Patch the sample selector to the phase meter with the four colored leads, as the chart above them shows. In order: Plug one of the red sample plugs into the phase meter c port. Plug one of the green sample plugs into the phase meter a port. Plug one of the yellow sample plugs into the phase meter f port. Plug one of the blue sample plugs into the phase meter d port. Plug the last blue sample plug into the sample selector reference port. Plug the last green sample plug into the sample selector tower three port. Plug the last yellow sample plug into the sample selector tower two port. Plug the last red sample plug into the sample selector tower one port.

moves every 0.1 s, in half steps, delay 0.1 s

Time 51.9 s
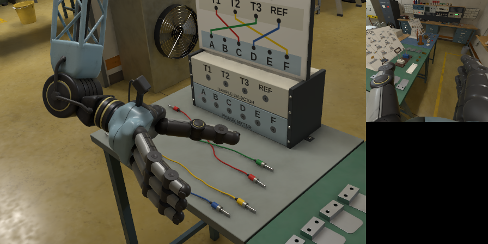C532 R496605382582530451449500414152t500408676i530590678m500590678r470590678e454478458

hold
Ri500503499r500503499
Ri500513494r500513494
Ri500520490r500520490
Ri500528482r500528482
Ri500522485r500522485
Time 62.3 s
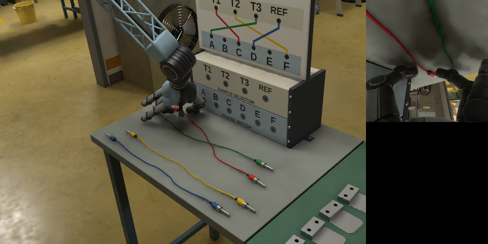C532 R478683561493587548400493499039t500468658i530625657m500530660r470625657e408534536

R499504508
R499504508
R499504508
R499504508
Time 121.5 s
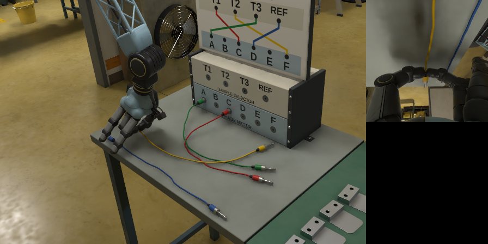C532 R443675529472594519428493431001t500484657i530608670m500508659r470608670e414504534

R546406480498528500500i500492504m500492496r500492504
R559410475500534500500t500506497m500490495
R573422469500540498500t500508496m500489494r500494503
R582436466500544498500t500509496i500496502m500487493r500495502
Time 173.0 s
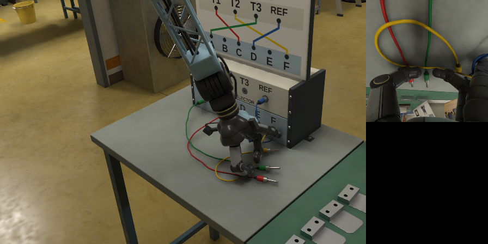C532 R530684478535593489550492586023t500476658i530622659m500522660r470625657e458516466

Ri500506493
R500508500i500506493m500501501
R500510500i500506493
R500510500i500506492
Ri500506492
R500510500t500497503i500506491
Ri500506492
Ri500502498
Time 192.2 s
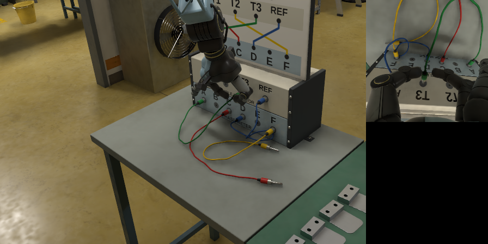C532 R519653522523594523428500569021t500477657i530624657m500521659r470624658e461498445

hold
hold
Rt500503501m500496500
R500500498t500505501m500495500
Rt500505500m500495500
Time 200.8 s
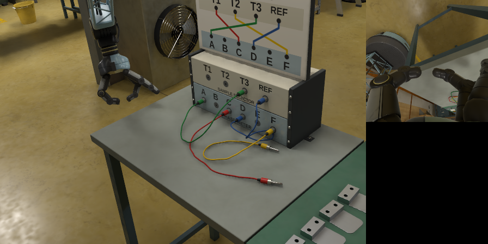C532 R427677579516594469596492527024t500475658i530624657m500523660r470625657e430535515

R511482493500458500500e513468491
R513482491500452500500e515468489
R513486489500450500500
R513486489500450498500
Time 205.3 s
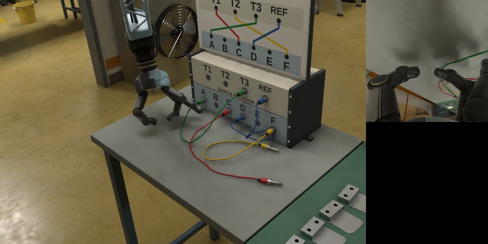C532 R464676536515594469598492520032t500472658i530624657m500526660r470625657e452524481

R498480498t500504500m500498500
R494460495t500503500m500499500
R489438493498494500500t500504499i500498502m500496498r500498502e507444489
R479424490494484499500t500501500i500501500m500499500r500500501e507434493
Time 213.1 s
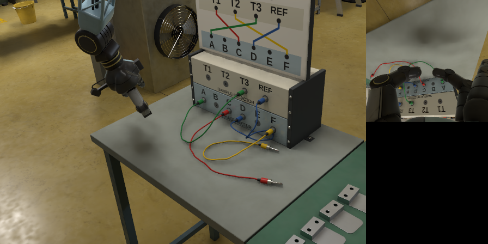C532 R451655524535593510476498597024t500475658i530625657m500523660r470625657e455491469

R461508554500548498500
R459510554500548498500
R457510554500548496500
R458510556502548496500
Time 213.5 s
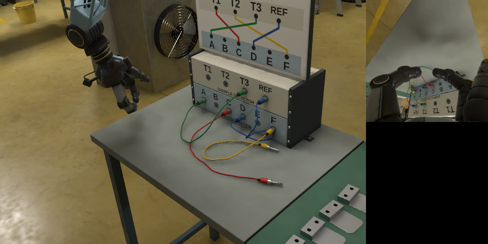C532 R443657536538592497513497599024t500475658i530625657m500523660r470625657e452500482

R458512556502548496500
R459514554500548496500
R459514554500548498500e472550558
R458516556500548498500
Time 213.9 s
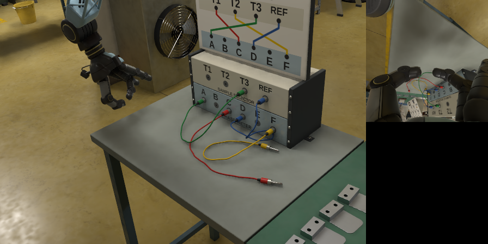C532 R434660547537591484548496588024t500475658i530625657m500523660r470625657e447510495

R461518554500548496500e471554547
R461518552500546498500e469556547
R461522550502546500500e472554538
R461526549506548501500e477552526
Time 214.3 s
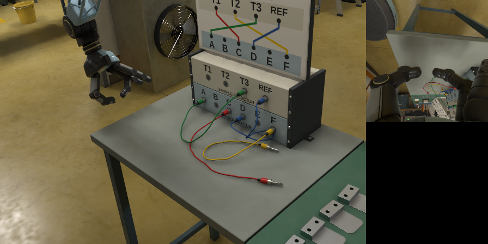C532 R425664559531591471576495565024t500475658i530625657m500523660r470625657e440522505

R465526547508546503500e482548516
R472530538510542503500
R477532528512536503500
R484536517510524503500
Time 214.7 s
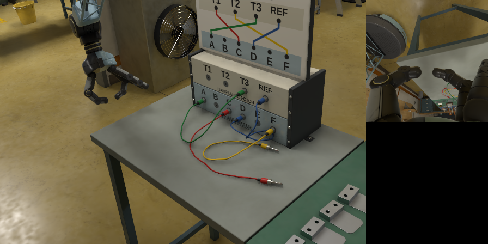C532 R418670568519593468593493535024t500475658i530625657m500523660r470625657e437532508

R491534507506514501500
R496524502504506500500
R500512498502502500500e503512490
hold
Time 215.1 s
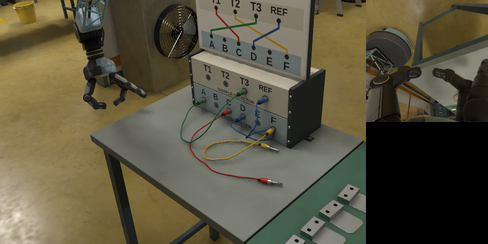C532 R416676570515594470596493525024t500475658i530625657m500523660r470625657e436536508

hold
hold
R498500502
R500498500
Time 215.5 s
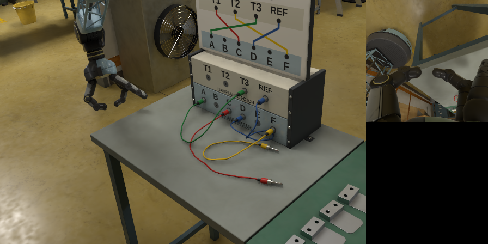C532 R416676569515594470596493525024t500475658i530625657m500523660r470625657e436536507

R502492498500492500500
R504486496500484500500
R506484497500476500500
R511484495500470500500
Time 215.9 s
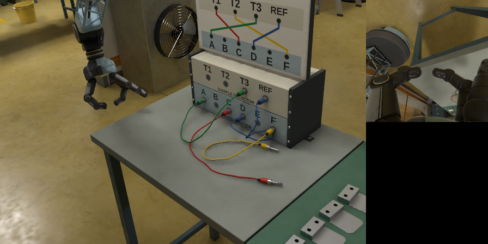C532 R416674569517594471594493533024t500475658i530625657m500523660r470625657e437533507

R515484493500462498500e509474495
R517486490500456498500e511474491
R519488490500454500500e511472491
R519490488500454500500e511470491
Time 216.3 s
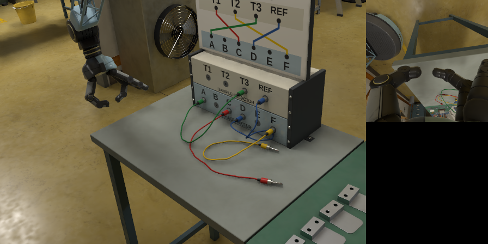C532 R420671568526594478580492559024t500475658i530625657m500523660r470625657e439527506

R519492488500456500500e511474489
R519494488500456500500e511474489
R519496490500454498500e509474491
R519500490500454498500e509476489
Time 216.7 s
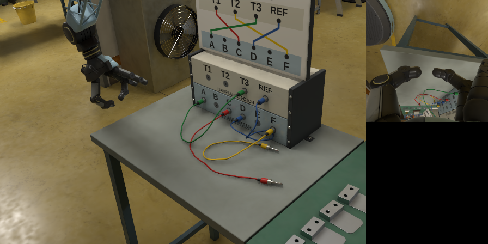C532 R424670565532594488555492583024t500475658i530625657m500523660r470625657e441521503

R519504490500454500500e512480483
R519510488500456500500
R519518490500460500500
R519528492500466500500
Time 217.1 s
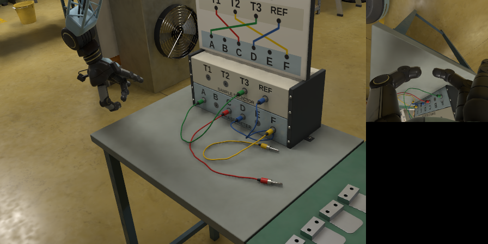C532 R429671564535594499524492597024t500475658i530625657m500523660r470625657e443518501

R517534496502476500500
R513534495502484500500
R508524497
R504512500
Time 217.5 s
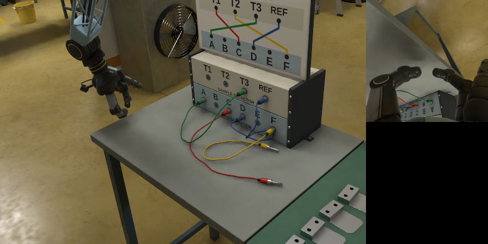C532 R432679562534594505507492599024t500475658i530625657m500523660r470625657e443521500

hold
hold
hold
R497492494500492500500e505492494
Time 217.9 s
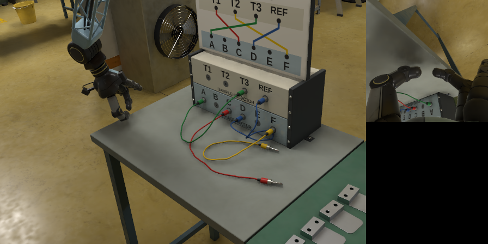C532 R432679563534594505507492599024t500475658i530625657m500523660r470625657e443521500

R491484487500482500500e509482487
R482480474500472500500e512472483
R475480463500464500500e512470481
R467482451500456500500e514468475
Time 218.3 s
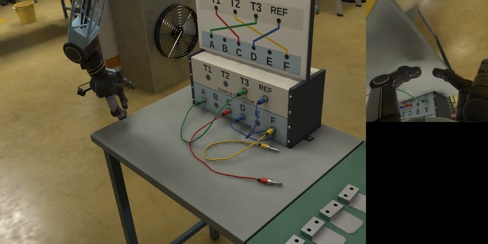C532 R428676558533594512488492599024t500475658i530625657m500523660r470625657e446516497

R461480444500452500500e517468469
R454484437498448502500
R454486435498448502500
R454490435500448500500
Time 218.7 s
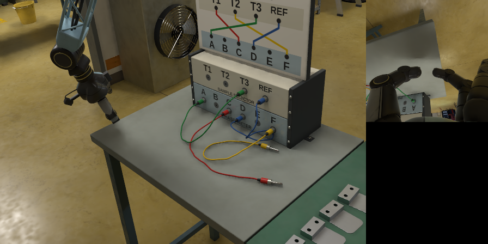C532 R419672545525594523451492587024t500475658i530625657m500523660r470625657e449509490

R456494435500448500500
R456498435498448502500
R458504438498450502500e519506454
R463514448500456502500e530536422
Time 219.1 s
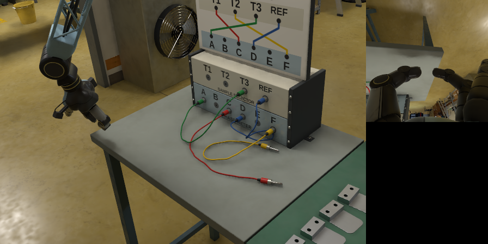C532 R409671532515594530422493562024t500475658i530625657m500523660r470625657e453508482

R470522457500462500500e536558397
R482530474500470500500e527562410
R489536489500480502500e514558437
R496530500e508542459
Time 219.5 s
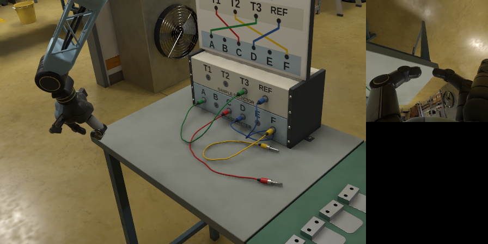C532 R404677526507594533410492542024t500475658i530625657m500523660r470625657e458520465

R500518500500498500500e505530470
Re502516482
hold
hold
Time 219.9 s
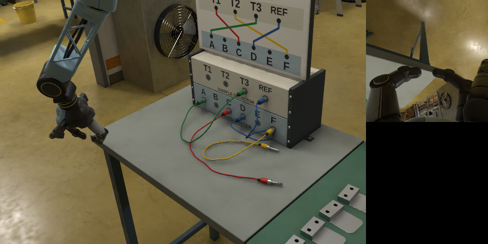C532 R404679526507594533409492541024t500475658i530625657m500523660r470625657e458524461

hold
R509482495t500499500m500501500e506490475
R519466488e511484445
R541460472500498500500e515478409
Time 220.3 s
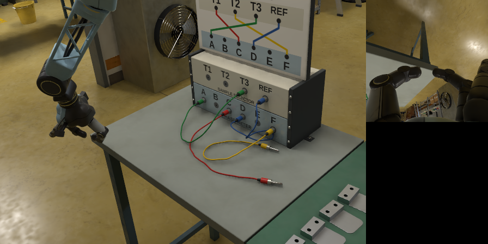C532 R406676525507594533409493541025t500475658i530625657m500523660r470625657e460522455

R562462460500494500500e513474385
R583468450502492500500e508456394
R596476443502492500500e504450396
R604484442500492500500e499464385
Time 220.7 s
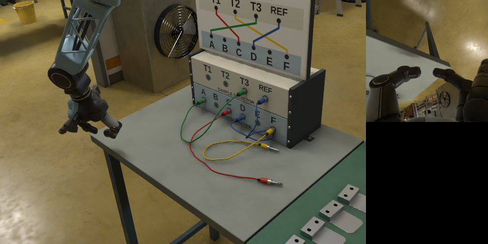C532 R422669515506594533407493536026t500475658i530625657m500523660r470625657e462514433

R608488442502492500500e494470399
R610494444502492500500e492462433
R609500448500490500500e495456471
R609504454500490500500e497452506
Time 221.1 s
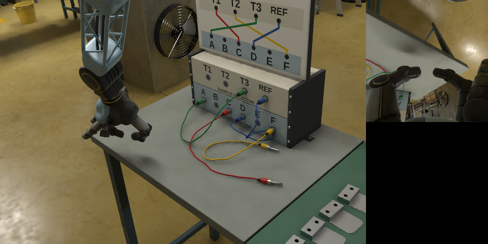C532 R446668503503594534405492530026t500474658i530625657m500523660r470625657e460506418

R613502457502490500500e501446536
R614508461502490500500
R617512469500490498500
R616520483500490498500
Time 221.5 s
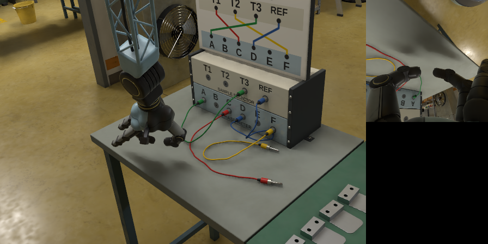C532 R470670494500593536403492522026t500474658i530625657m500523660r470625657e461497428

R615522497500490500500
R599528516498492500500
R579530534498496498500
R552528541
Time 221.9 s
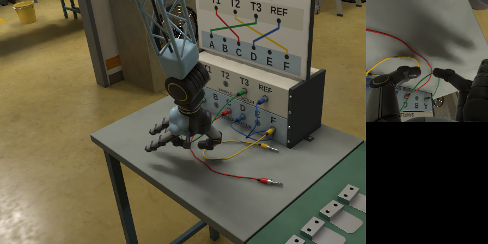C532 R492676497497593536402491516026t500474658i530625657m500523660r470625657e461502448

R531522537e498534538
R516514524e498520516
R505506513500500498500e499508510
R502500504e500500502
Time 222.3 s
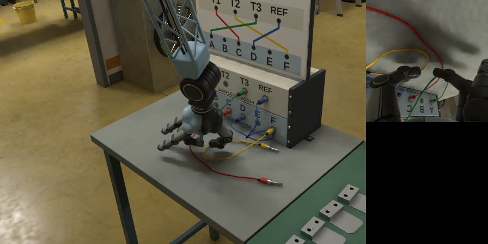C532 R497679502498594535402492516026t500474658i530625657m500523660r470625657e460507454

Re500500496
hold
hold
hold
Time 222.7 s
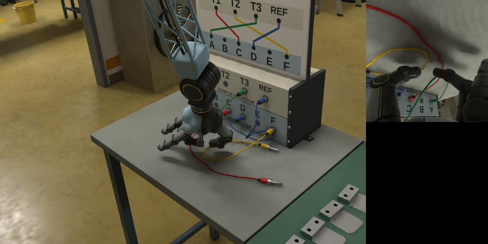C532 R497679503498594535402492516026t500474658i530625657m500523660r470625657e460507454

hold
R500504504
R497508508
R495514508
R497516506
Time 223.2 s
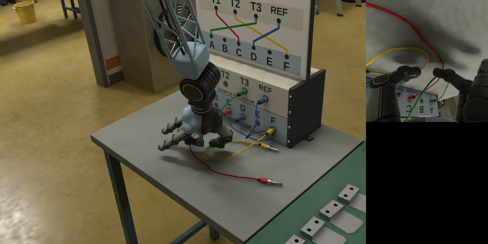C532 R496680504498594535402492516026t500474658i530625657m500523660r470625657e460509455

R498518504
R498518504
R498516504
R500512502
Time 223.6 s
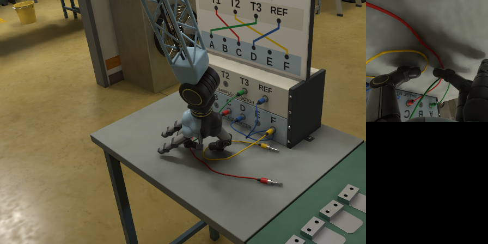C532 R496684504498594535402492516026t500474658i530625657m500523660r470625657e460512455

R500510500
hold
R498506500
hold
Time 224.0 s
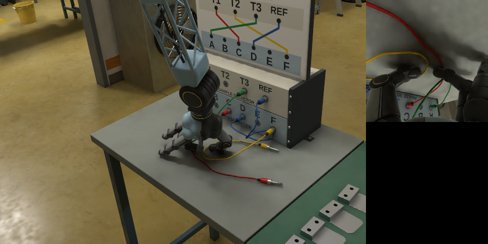C532 R496685505499594535402493516025t500475657i530625657m500523660r470625657e460513456

Rt500498502
hold
Rt500500502m500498500
Rt500504501m500495500
Rm500495500
Rm500495500
Rt500503501m500495500
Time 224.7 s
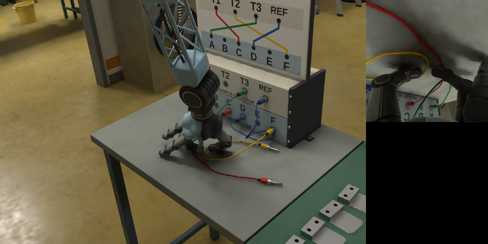C532 R496685505499594535402493516017t500479657i530625657m500519660r470625657e460513455

Rm500495500
Rt500502501m500495500
Rt500503501m500495500
Rt500503501m500495500
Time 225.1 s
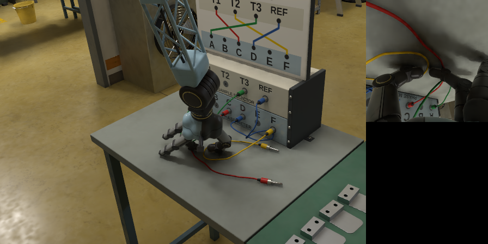C532 R496685505499594535402493516009t500481657i530625657m500513660r470625657e460513455

Rt500503501m500495500
Rt500504501m500495500
Rt500504501
R496504500t500504501m500496500
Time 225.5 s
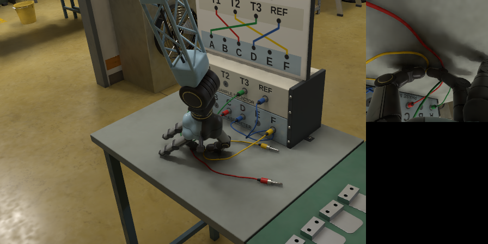C532 R496685505499594535402493516000t500485657i530625657m500508660r470625657e460513456

R494498497t500504501m500495500
R490492495t500504501
R483484488t500505500
R476478482t500506499
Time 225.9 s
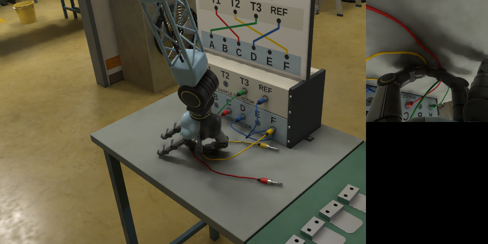C532 R494684503499594535402492516000t500488659i530625657m500506662r470625657e460511454

R467478471t500501499
R459482462500498502500t500503497i500498502m500493495r500498502
R458488454500496502500t500503497i500495505m500492495r500494505
R461490448500492500500t500504497i500493506r500493506
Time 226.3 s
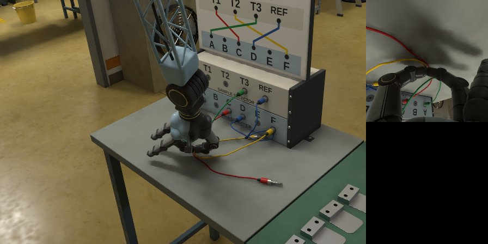C532 R486679496498594535401492515000t500488659i530623658m500506662r470623659e461505444

R468496441500490500500i500493506r500493506
R476498437500490502500i500493505r500492506
R486498436500488502500i500495504r500494504
R492500433500488502500r500497502e500494480
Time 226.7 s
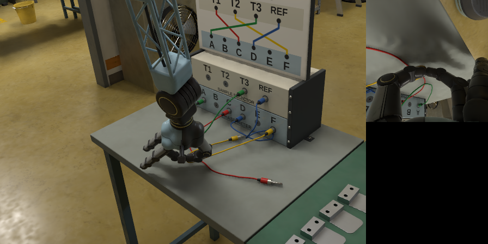C532 R482678483496594535401493507000t500485660i530614665m500503661r470613666e461503433

R501504430500490502500i500496503r500496502e499496486
R514502435500490500500i500498501r500495503
R526504438500490500500i500499500
R534502441498490500500i500499500r500495503
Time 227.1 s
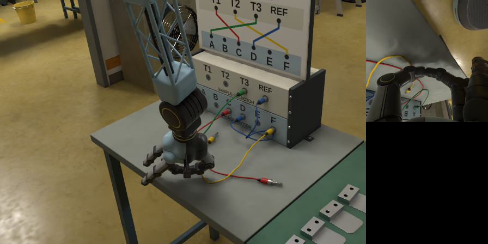C532 R484679468493594535400492499000t500486660i530612667m500505661r470609669e461503429

R537504445498490500500t500504497i500498501m500500498r500499500e501508512
R543504450500490500500i500501499r500505497e502516518
R547506454500492500500t500504498i500504497r500509494e503522514
R552506459500492500500t500504498i500503498m500497499r500506496e502526504
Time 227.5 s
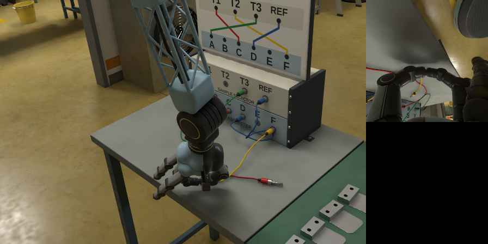C532 R493680457490594534401492492000t500487659i530612667m500507660r470611667e461506431

R554508461500494500500i500501500m500497499r500501499
R556506465498494500500t500503498i500498501r500498501e503534514
R553508473498494500500i500497502m500498498r500498502
R552508479500496498500e500538518
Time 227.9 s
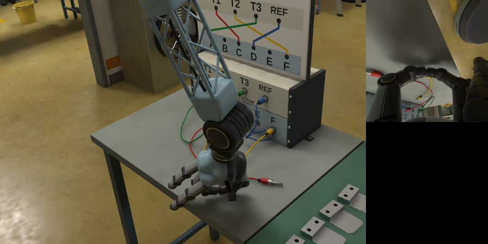C532 R505682450488594533401491487000t500488659i530612667m500507660r470612667e462513433

R544508484500498498500r500499501e501536514
R535504489500498498500t500502498m500498499e500526504
R521504494
R512502497r500499500
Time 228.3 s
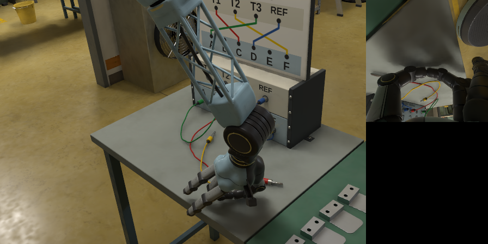C532 R513683447487594533401492485000t500488658i530611667m500507659r470611668e461519435

R504502498
Ri500499500
hold
R500500500
R500498502t500501498m500499499r500501500
R497484506t500497499i500504498m500503500r500504498
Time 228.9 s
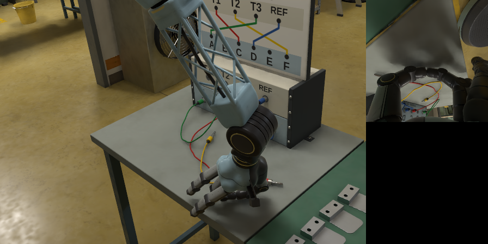C532 R513683447488594533401492486000t500488658i530610668m500507659r470610668e461520435

R493468513t500491500i500508495m500511501r500509494
R483458531500506500500t500487501i500511492m500516501r500513490
R471460551500512500500t500488500i500511491m500514501
R465468575500516500500t500493500m500508500e499444532
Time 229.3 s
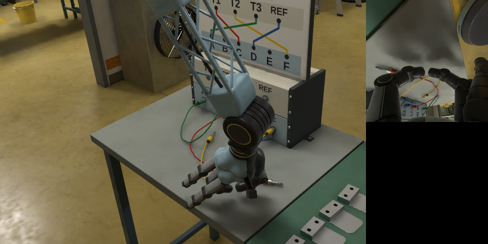C532 R511676452489594533401493489016t500479658i530619662m500519660r470620661e462509438

R459478591500518502500e497454534
R459490594500518502500
R460498599500518500500
R464506599500516500500m500499500
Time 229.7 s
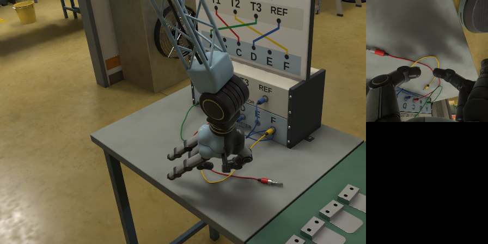C532 R502673471494594534400493502026t500474658i530624657m500524660r470624657e461501446

R468514599500514502500t500501500
R477518590500510502500
R484518579500506500500e496518538
R492516562e497520530
